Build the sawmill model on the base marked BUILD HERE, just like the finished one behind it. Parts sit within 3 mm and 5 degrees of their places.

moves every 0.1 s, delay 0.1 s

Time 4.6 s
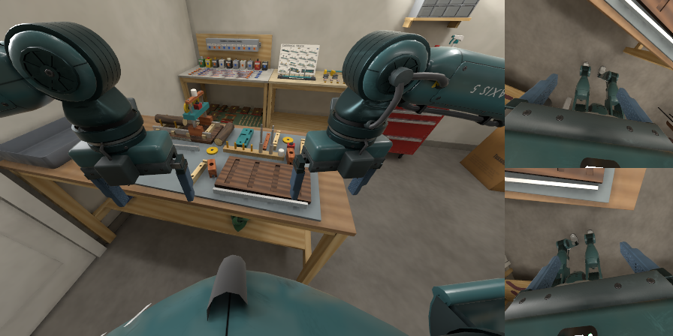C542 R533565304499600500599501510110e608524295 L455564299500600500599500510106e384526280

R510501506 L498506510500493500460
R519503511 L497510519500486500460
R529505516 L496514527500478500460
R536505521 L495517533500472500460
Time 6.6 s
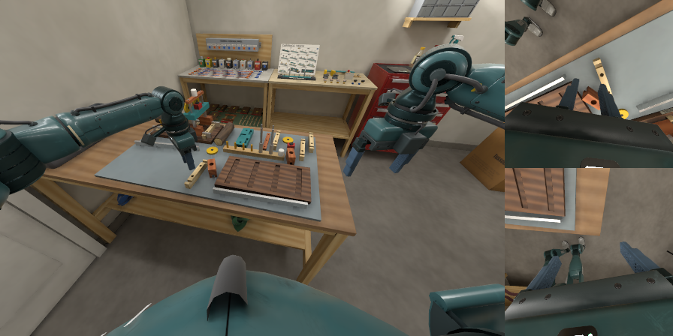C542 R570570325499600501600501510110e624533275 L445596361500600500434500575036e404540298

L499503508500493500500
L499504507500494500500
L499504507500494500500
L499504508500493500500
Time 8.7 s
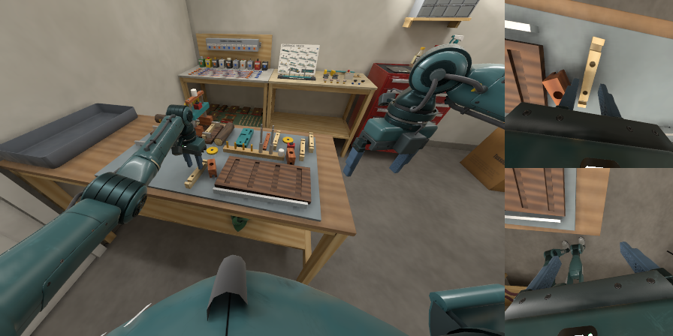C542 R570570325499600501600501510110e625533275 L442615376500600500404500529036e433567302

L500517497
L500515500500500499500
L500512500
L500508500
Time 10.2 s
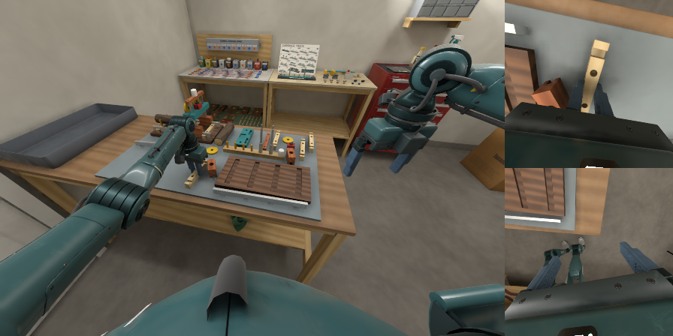C542 R570570325499600501600501510110e625533275 L442622375501600500404501529019e433569301

L500481500
L499471500
L499465500
L500463500
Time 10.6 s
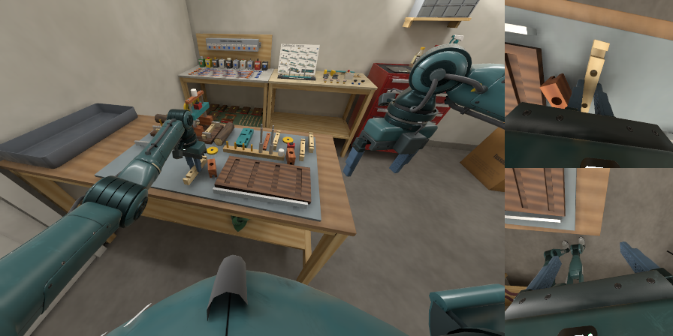C542 R570570325499600501600501510110e625533275 L442612376501600500404500529019e432567302

L501465500
L500472500
L500477500
L500484500
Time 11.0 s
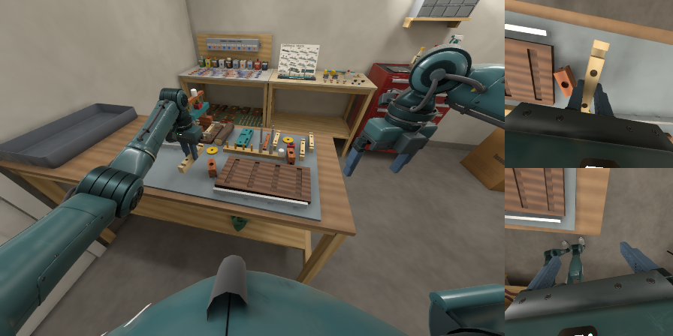C542 R570570325499600501600501510110e625533275 L442599376501600500404501529019e432561303

L501490500
L500496500
hold
hold
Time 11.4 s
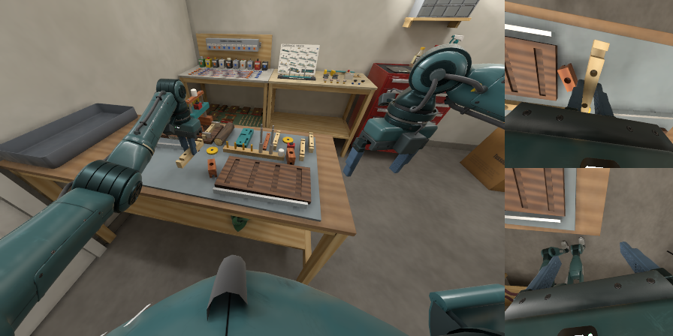C542 R570570325499600501600501510110e625533275 L442595376501600500404501529019e432560304

hold
B503501497
B511503487
L500500500 B522506473
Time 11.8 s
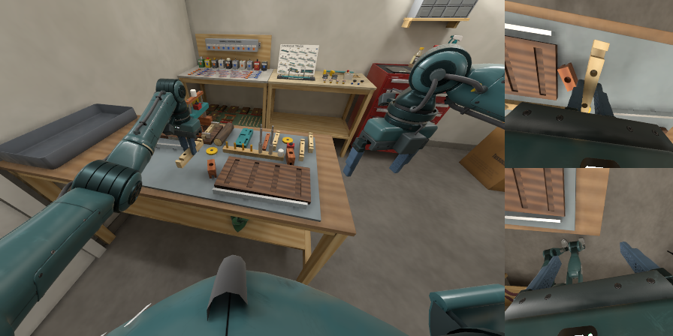C542 R570570325499600501600501510110e625533275 L442594376501600500404501529019e432560304

B533509459
B543511448
B551512439
B556513432
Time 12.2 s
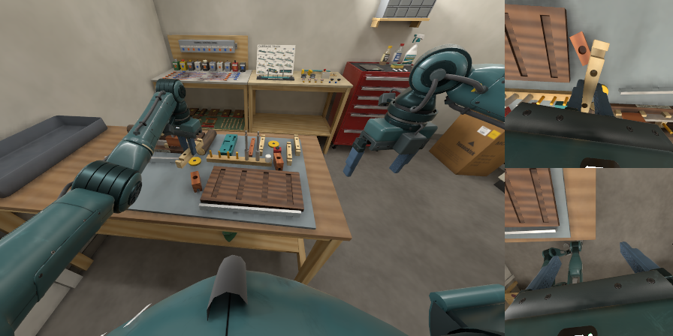C542 R570570325499600501600501510110e625533275 L442595375501600500404501529019e432560304

B559514428
B561514426
B559514429
B555513433
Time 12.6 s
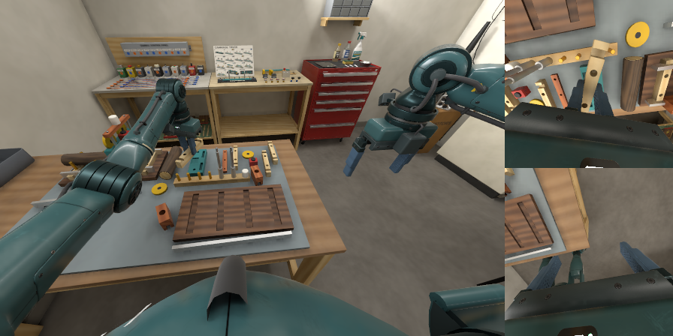C542 R570570325499600501600501510110e625533275 L442595375501600500404501529019e432560304

B548511441
B540510450
B530508463
L500499499 B520505476
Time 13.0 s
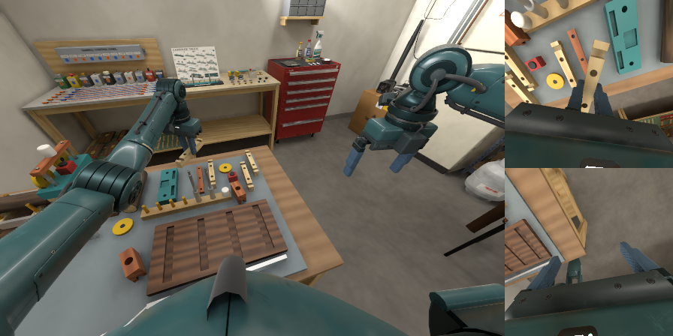C542 R570570325499600501600501510110e625533274 L442595375500600499404501529019e432560303

B508502490
hold
hold
hold
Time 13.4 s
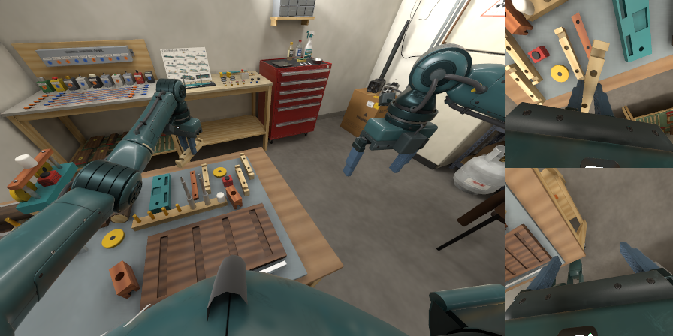C542 R570570325499600501600501510110e625533275 L442594376501600500404501529019e432560304

hold
hold
hold
L502489497500506500500
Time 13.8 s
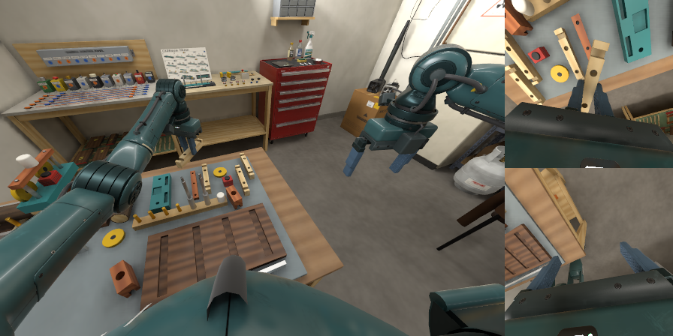C542 R570570325499600501600501510110e625533275 L442594375501600500405501530019e432560304

L506479494500512500500
L513473488500518500500e491495500
L521472480500524499500e477489500
L527478473499528499500e470486497
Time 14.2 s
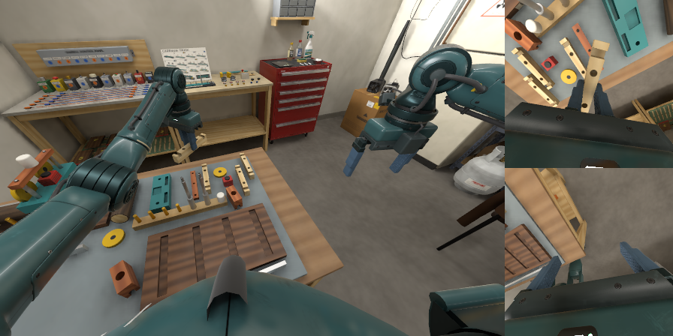C542 R570570325499600501600501510110e624533275 L448584370501600501415500553019e427558304

L532486467498531499500e474486497
L534490465497534499500e483490497
L533491465498534499500e488489499
L532492467498533499500e491484500
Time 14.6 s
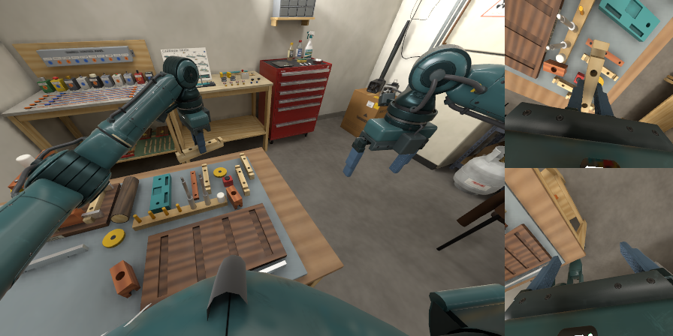C542 R570570325499600501600501510110e624533275 L462578356501600498450502587019e418553302

L531493468498534500500e493480500
L531493469498534500500e498476502
L531493470498533500500e501475502
Re500501500 L531492470498533499500e503471502
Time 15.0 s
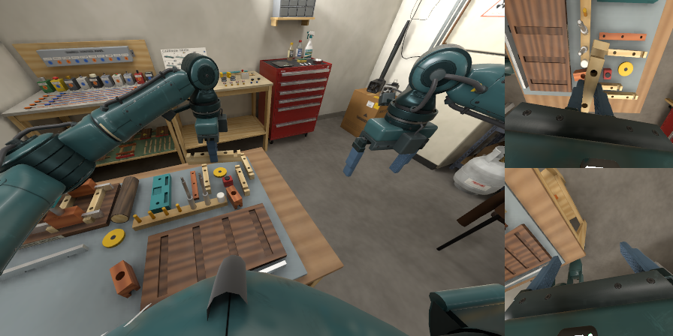C542 R570570325499600501600501510110e625533275 L475576342498600496499504600019e417543303

L531492469499534499500e507468502
L531492469499534500500e510467501
L531494469499534500500e515473502
L532497468499533500500e521485504
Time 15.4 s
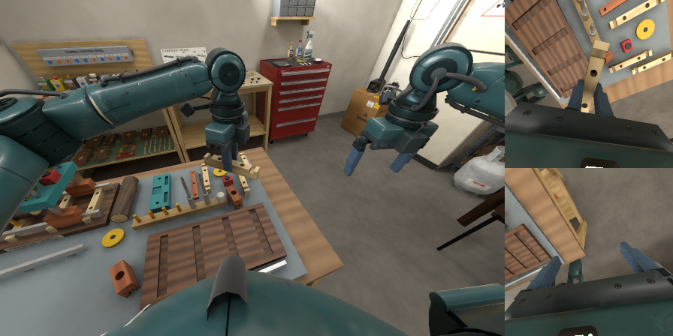C542 R570570325499600501600501510110e624534275 L490572327496600497554505584019e421530304

L533502467499533501500e524496505
L532514469499534501500e526507506
L529528472499533500500e522513505
L519543481499527500500e515522504
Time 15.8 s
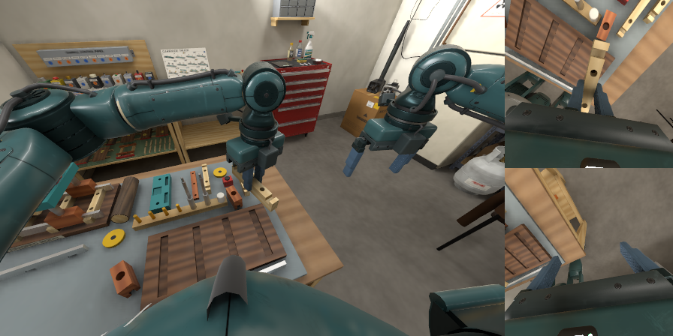C542 R570570325499600501600501510110e624533275 L504581314493600498588507547019e432531306

L508554492500520500500e507529503
L502555498500512500500e503528501
L500550499
L500542500
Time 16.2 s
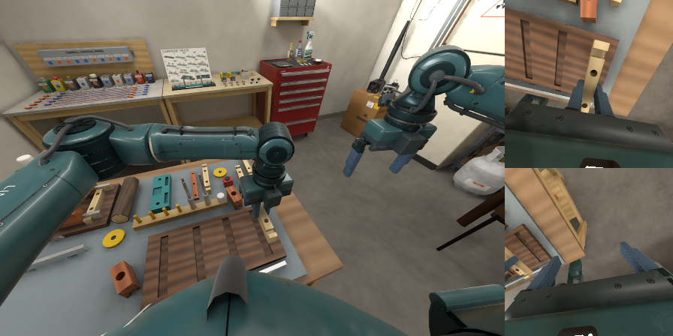C542 R570570325499600501600501510110e625533275 L505602313492600499594508534019e434543307

L500533501
L500523500e501518498
L500514500
L500507500
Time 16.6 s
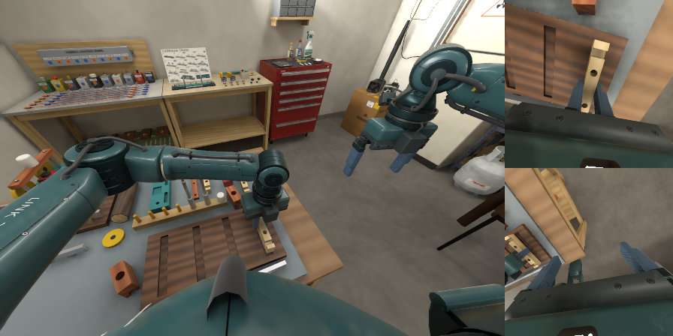C542 R570570325499600501600501510110e625533275 L505613313492600499594507534019e434551306

hold
L500500500
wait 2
L499504501500501500500
L499508502500502500500
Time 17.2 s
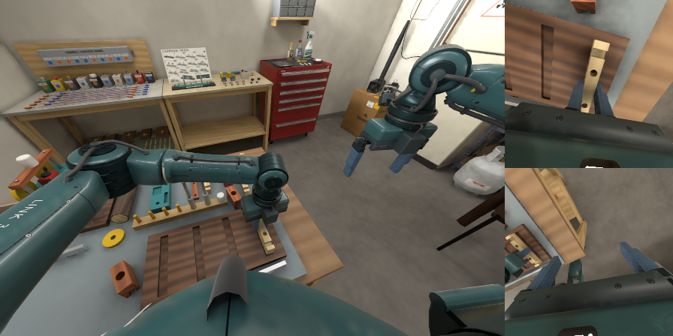C542 R570570325499600501600501510110e625533275 L504615313492600500594508533019e434552306

L499508501
L500506500
L502503500
L503502499
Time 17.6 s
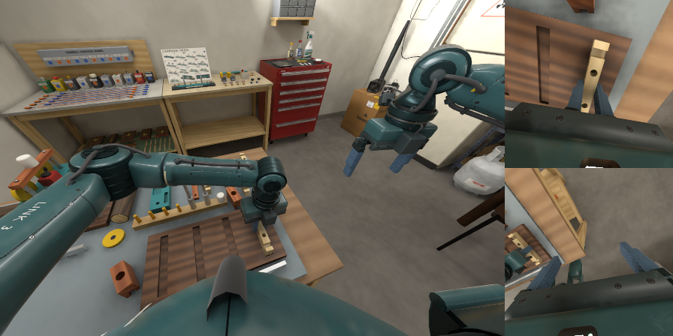C542 R570570325499600501600501510110e625533275 L505617313492600499594508532019e435553306

L503502499
L503502498500500499500
L502502498499500496500
L501503499500500494500
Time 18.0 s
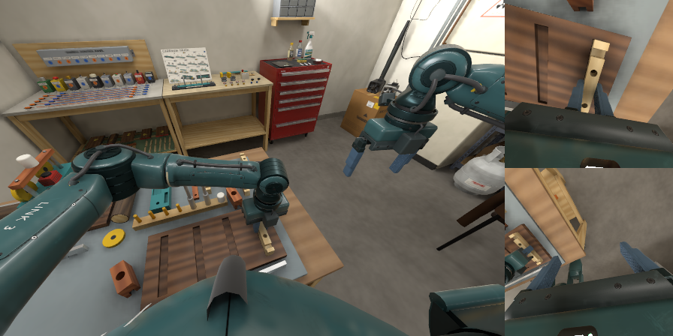C542 R570570325499600501600501510110e625533275 L505618313495600500594505533019e434554305

L501503500500500495500
L500502500500500497500
L501502500501500498500
L501503500
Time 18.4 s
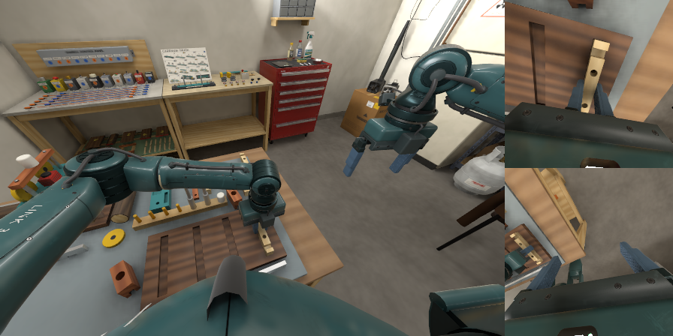C542 R570570325499600501600501510110e625534275 L505619313499600501594501533019e431555305

hold
hold
hold
L501502500500500500510
hold
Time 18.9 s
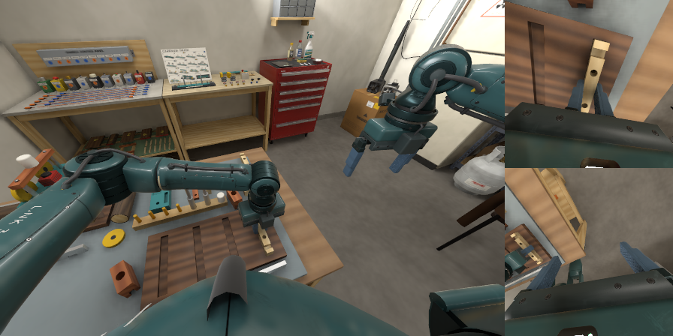C542 R570570325499600501600501510110e625534275 L505619313499600501594501533019e431555305

hold
hold
L500494500
L500485500
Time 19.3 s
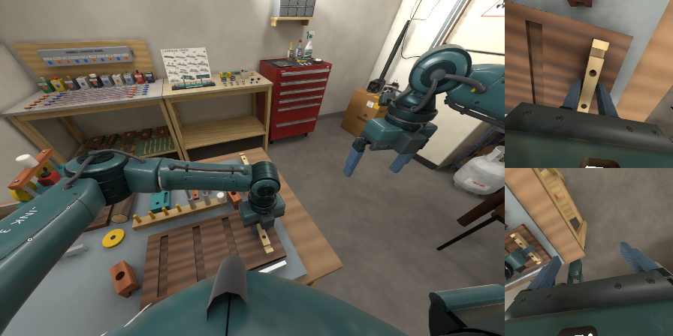C542 R570570325499600501600501510110e625533275 L505619313499600501594501533029e431555305

L497476500
L490470500
L477468499
L460471498e461481493
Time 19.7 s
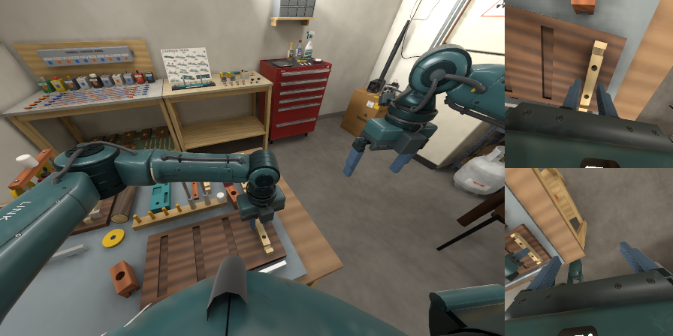C542 R570570325499600501600501510110e624533275 L500606313499600501594500533029e425549305

L449475498
L444477498
L444478498
L443478498
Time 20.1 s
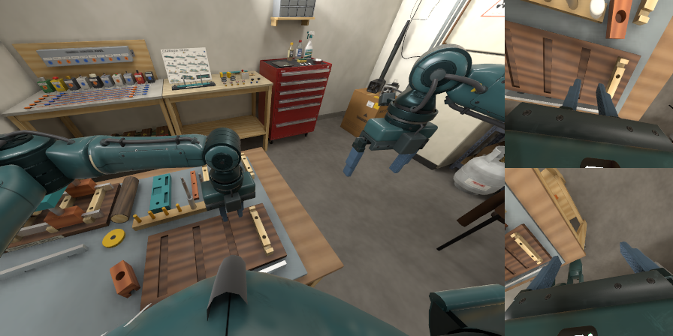C542 R570570325499600501600501510110e625534275 L477595312500600501594500533029e403543297

L443479498
L443479498
L443478497e460489460
L443478497e463490457
